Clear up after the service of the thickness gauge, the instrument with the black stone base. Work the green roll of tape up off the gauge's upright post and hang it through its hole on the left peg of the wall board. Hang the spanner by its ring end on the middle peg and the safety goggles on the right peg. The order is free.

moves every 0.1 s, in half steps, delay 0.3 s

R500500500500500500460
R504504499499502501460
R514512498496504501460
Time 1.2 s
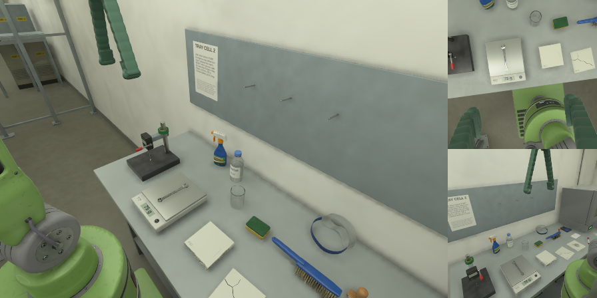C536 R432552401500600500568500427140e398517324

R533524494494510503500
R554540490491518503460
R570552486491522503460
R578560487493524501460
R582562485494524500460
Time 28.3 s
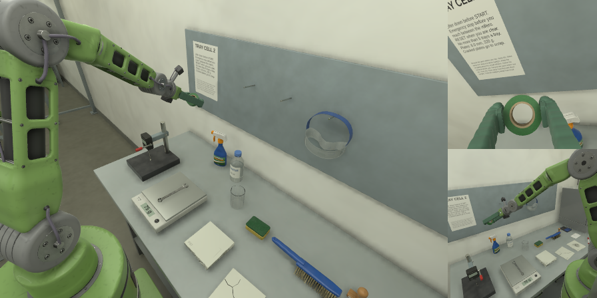C536 R469615503533549581585521452059e412524359

R579462456519520471500
R577464463519520471500
R577466471519522471500
R577468482518522469500
R578472492516520471500
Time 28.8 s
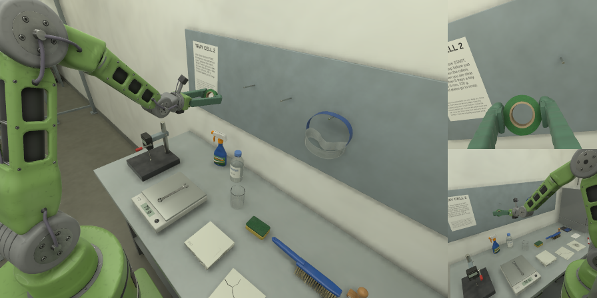C536 R492604489554521581581511443059e414523357

R576478508516518474500
R570484522515516478500
R552490526509510486500
R531496521504506493500
R513496507
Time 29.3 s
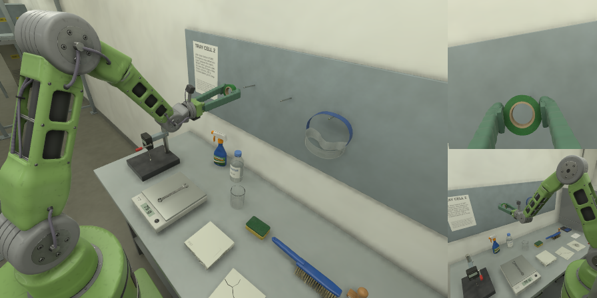C536 R513596485570493571572501430059e423531370

hold
hold
hold
R505500509
R516502517
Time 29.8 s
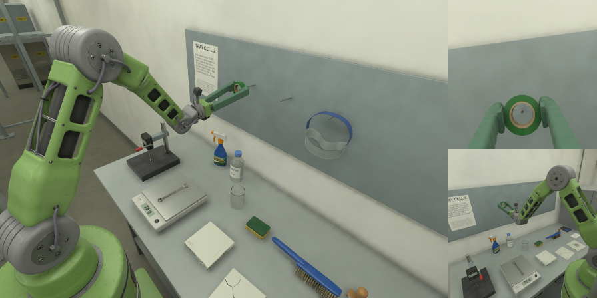C536 R521594490573484567568499426059e428537377

R528506526
R534506534501498501500
R537506536
R539510535
R537510534
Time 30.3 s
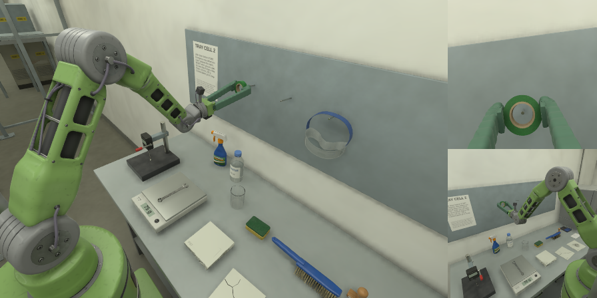C536 R524595493573484567568500426059e430539379

R534512534
R523518522
R511520509
R501512501
R500504500
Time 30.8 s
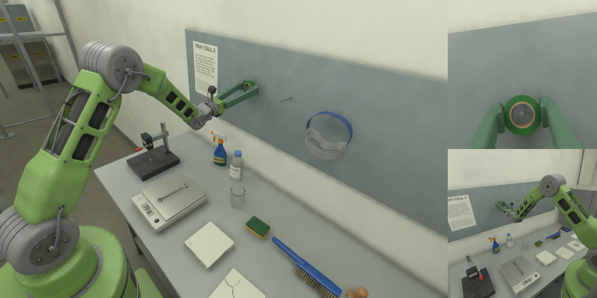C536 R535597503572484567568501427059e436546386

hold
hold
R500500500500500500521
hold
hold
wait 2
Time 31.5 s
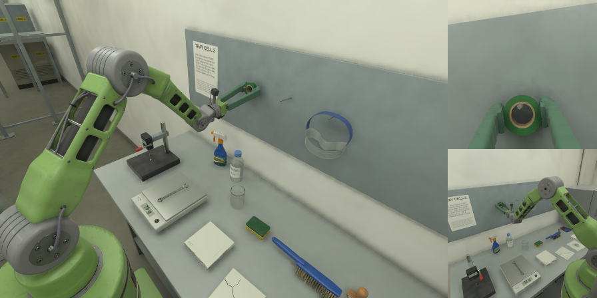C536 R536600504572484567568500427059e438548387

hold
hold
hold
hold
hold
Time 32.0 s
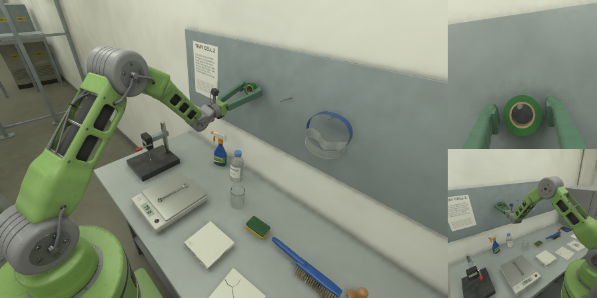C536 R536600504572484567568500427080e438548387

R492498491
R481498482
R464494468
R448492453
R435494440496498504500
R427498434493496510500
R423510435488492517500
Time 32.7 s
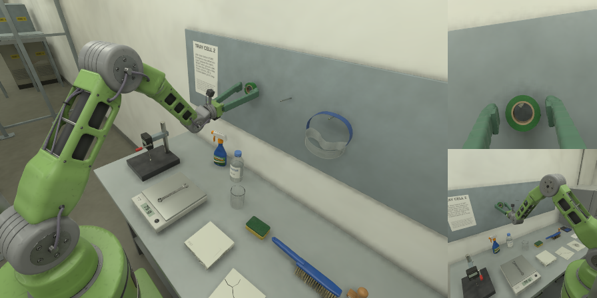C536 R530599499572485568568500427080e436545385

R422526441487490524460
R427542448484490529460
R430556458482490531460
R433568464479490531500
R436572467479490531500
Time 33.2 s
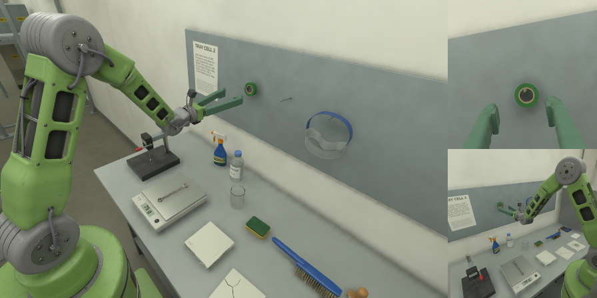C536 R510603482569501573573504432080e423530369

R435574466479490531500
R435574466478490532500
R435574466478492532500
R435576466476494530461
R435576466475494529500
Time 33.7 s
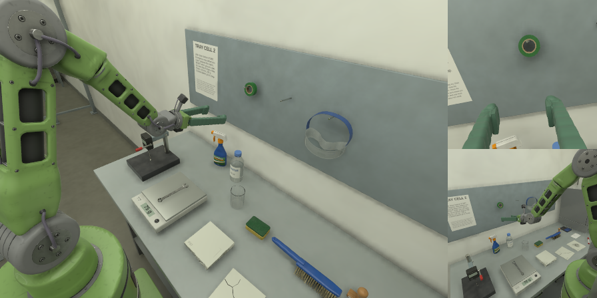C536 R492621472557532576576513437078e415523355

R435576466475494529500
R433574464475494529500
R433574464472496529500
R435572466470496526500
R437572468471496525500
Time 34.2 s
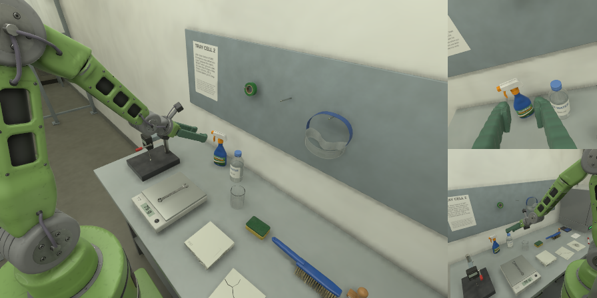C536 R474642462541560568575520437037e410520348

R441570470472496523500
R447568473471498522500
R450570476468498519500
R455576476467498517500
R458578479467500517500
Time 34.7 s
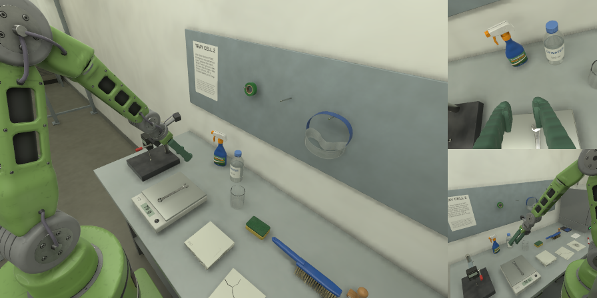C536 R457662453523583551572521434036e411521351

R465580481467502517500
R471582484468502516500
R475586485467502515500
R482584487470500512500
R487580493477500508500
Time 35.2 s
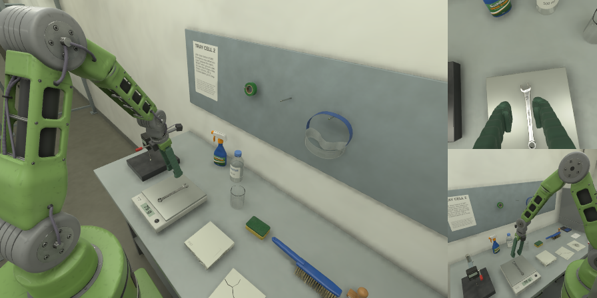C536 R447683446509597522569510428036e415528368

R493560496486502505500
R497538497493500504500
R500518500
hold
R500500500
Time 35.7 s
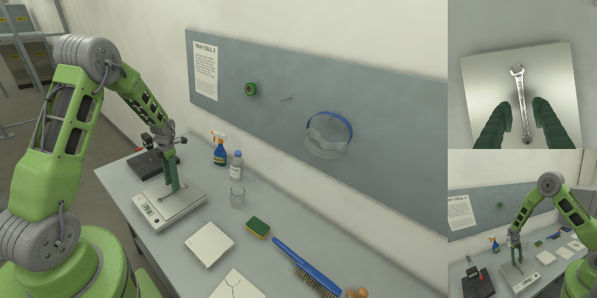C536 R443703444500600500568500426036e422542388

hold
hold
R500508500
R500520497
R500528497
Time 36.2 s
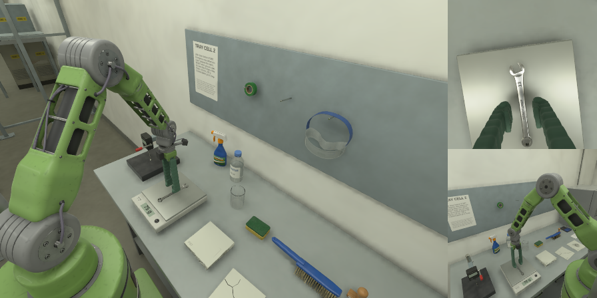C536 R443704444500600500568500427036e423544390

R500530500501502499500
R500528500
R499524499
R500512500500500500500
R500504500
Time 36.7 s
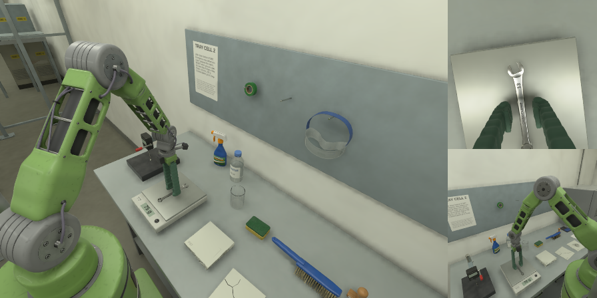C536 R443710444500600500568500426036e424547393

hold
R500500500500500500464
hold
hold
hold
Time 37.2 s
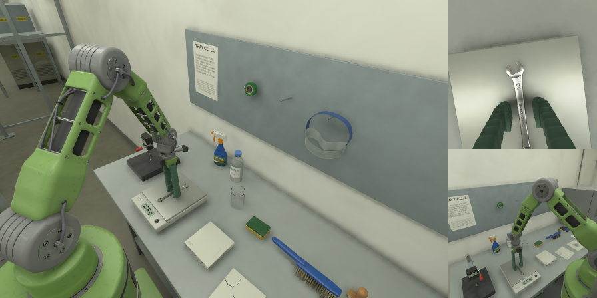C536 R443712444500600500568500426036e424549395

hold
hold
hold
hold
hold
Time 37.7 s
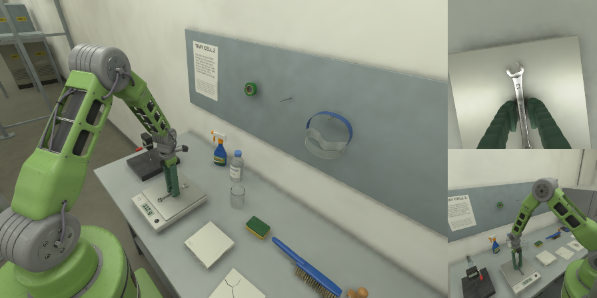C536 R443712444500600500568500426014e424549395

hold
hold
hold
R500488500
R500472500
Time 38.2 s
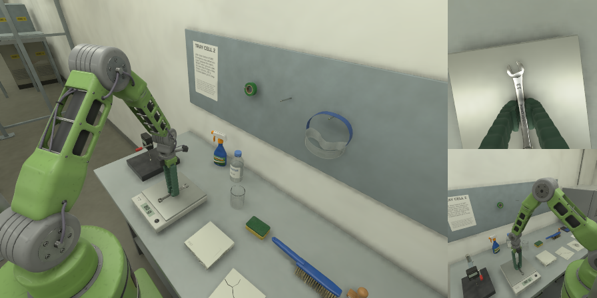C536 R443712444500600500568500426009e424549394

R500446500504496499500
R504424502510488496500
R506422500513480493500
R508432500516472491500
R511442500514468489500
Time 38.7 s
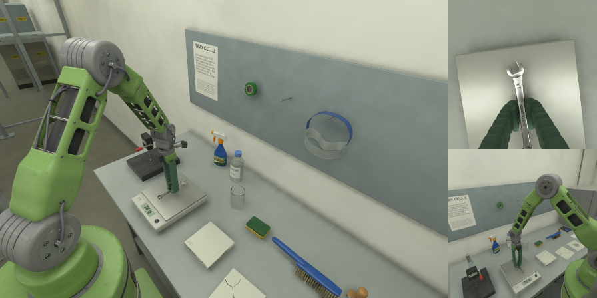C536 R443704444501600503569501428009e423544390

R514448500513466488500
R517452500512468486500
R517454500513468485500
R520454498513468485500
R523452498512468483500
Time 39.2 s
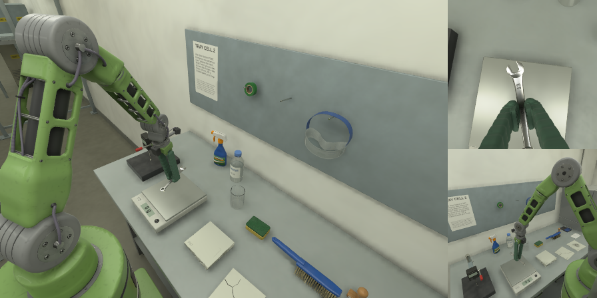C536 R446687444508598519587502451009e417531374

R527454499510470482500
R530456499511470479500
R533456497509472478500
R534456495508472476500
R538460497508472476500
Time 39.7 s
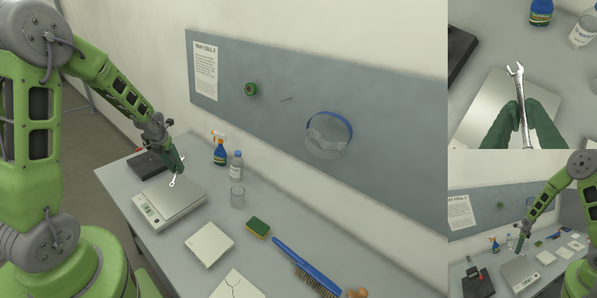C536 R452674444515593533597492478009e414524360

R541462497508474473500
R545462496506474472500
R547462494504474472500
R551464493502476473500
R553466492502476470500
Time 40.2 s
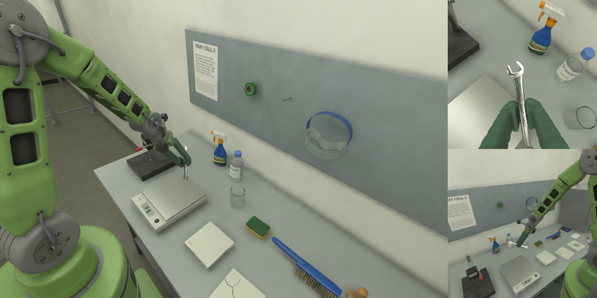C536 R462663443525585546595470503009e411521349

R553466492501478469500
R553464492500480467500
R554466493498480466500
R553468492497480467500
R551470493497480467500
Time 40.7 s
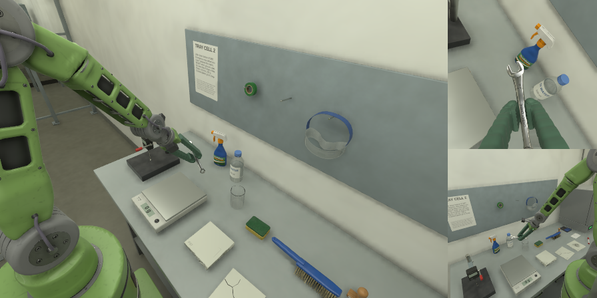C536 R474654442535576555581446523009e410519343

R550468494495482466500
R548468493495482466500
R547470491493484466500
R547470494493484466500
R547470494493484466500
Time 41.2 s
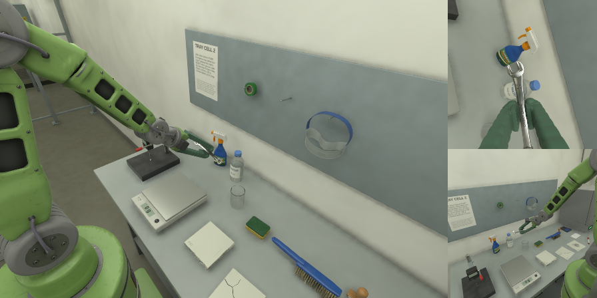C536 R488645441546565560555426539009e410519341

R547470494493486466500
R545470493491486464500
R544470494488486464500
R545470496490488466500
R545470496490490466500
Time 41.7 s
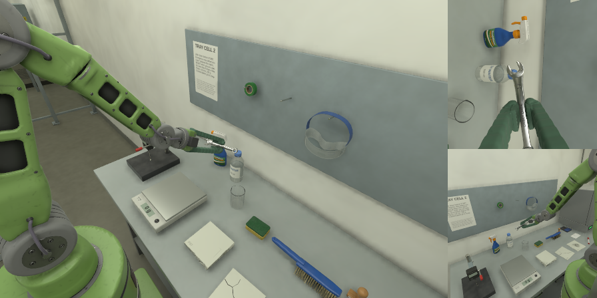C536 R500637439555554564522417551009e412519340

R545470496488490464500
R544470500487490466500
R545472501487490466500
R547472503487490466500
R545474504485492464500
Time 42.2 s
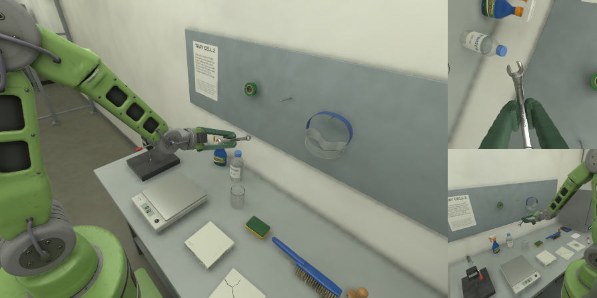C536 R513629438563542565489422562009e415520341

R545476507485494464500
R545478510485492464500
R545480513485492467500
R543478514485494467500
R543482517484494466500
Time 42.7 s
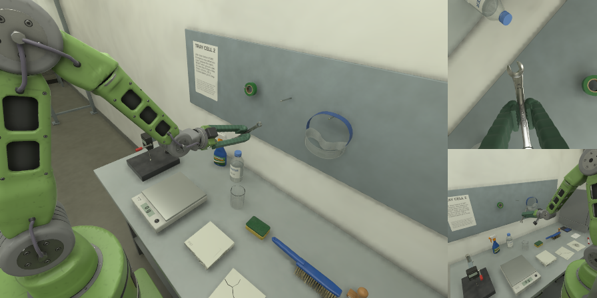C536 R525622439569530566460440569009e422522345

R543484520484494466500
R546484523484494466500
R549484528485496467500
R554486537488496470500
R555488541494498476500
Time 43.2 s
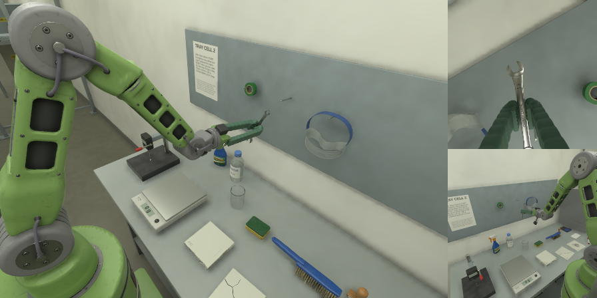C536 R538617444572518567440467573009e431526351

R544492532498498486500
R526494522500500494500
R510496510
R503498503
hold
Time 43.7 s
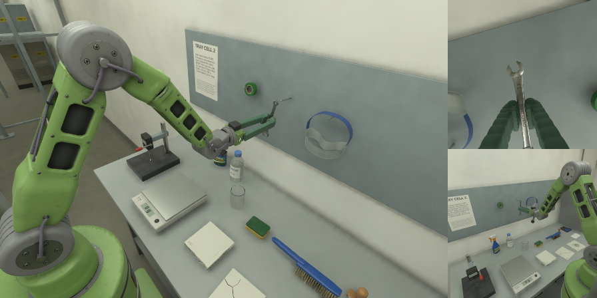C536 R551614453573508568433487573009e441533359

hold
R505502506
R512502510
R517502515
R517502515
